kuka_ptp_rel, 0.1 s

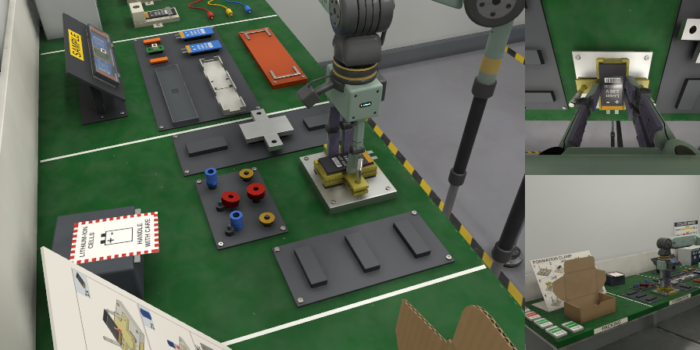R joints 18 106 -84 112 -73 90 83, 567 289 54, 0 0 -100, 20 -98 0, 39. Torso joints 574. Base. Camera 758 946 589, -6 -76 -65, -99 11 -3

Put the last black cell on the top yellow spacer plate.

GRIP(54.0)
